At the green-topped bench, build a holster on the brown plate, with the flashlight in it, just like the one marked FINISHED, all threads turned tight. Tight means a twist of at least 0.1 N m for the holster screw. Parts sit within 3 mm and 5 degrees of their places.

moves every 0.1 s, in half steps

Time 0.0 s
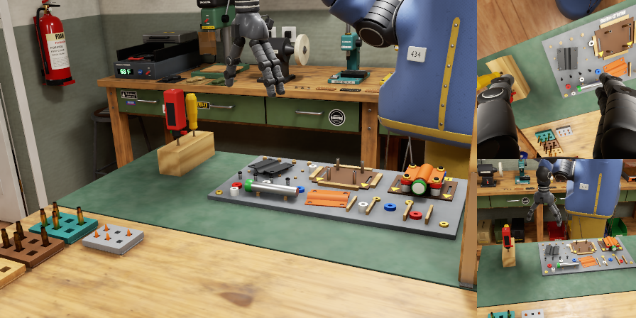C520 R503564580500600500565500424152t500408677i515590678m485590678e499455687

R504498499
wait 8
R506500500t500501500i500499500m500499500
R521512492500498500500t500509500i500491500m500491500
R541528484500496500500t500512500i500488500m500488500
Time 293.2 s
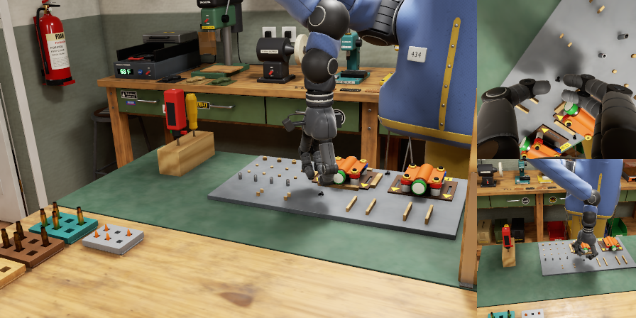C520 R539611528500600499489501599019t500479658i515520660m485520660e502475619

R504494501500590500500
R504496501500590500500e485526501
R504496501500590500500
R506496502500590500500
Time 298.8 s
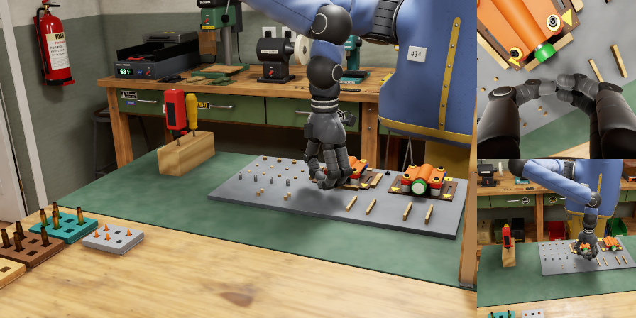C520 R542615530500600500542500409000t500487659i515509660m485510661e492495619

R504500499
hold
hold
hold
R502474501e513464504
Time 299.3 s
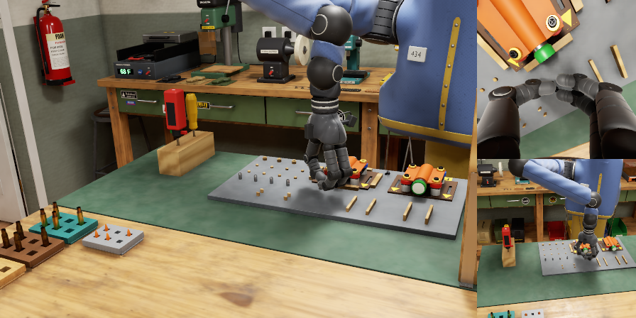C520 R542615530500600500542500409000t500487659i515509660m485510661e492495619

R506450502499502502500e524432510
R521426513499506502500e521432519
R537420529500510500500e512446527
R557432545501514498500e506462527
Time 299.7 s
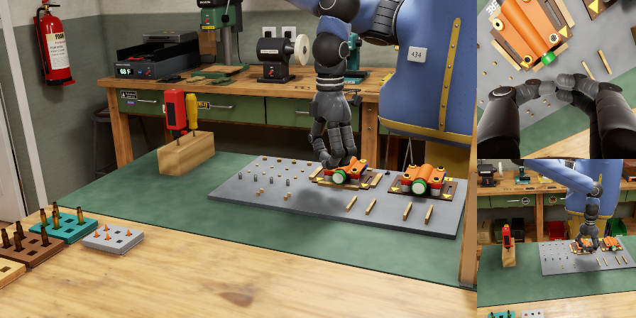C520 R546601533499600500538500408000t500487659i515509660m485510661e497480623

R574454557503518499500i500499500m500496498e502478520
R584474565503518499500e500488513
R584484565501516498500e501492509
R574492557501514498500e501496503
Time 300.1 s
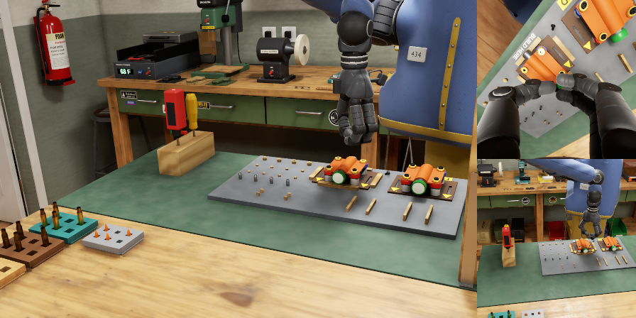C520 R563594547499600500526500403000t500487659i515508660m485510660e498475626

R561498547501510496500
R535498528497512484500
R510500514493516470500e429578578
R497502510489516463500e417602602
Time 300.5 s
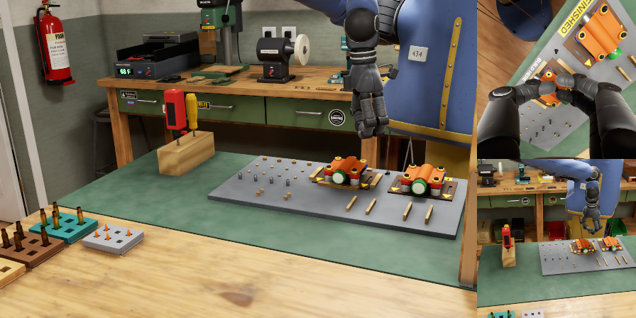C520 R571594554510599496516495401000t500487659i515508659m485510660e491482634

R498504508484516464500
R502502507482518465500
R505502506480518464500
R503506505477518466500
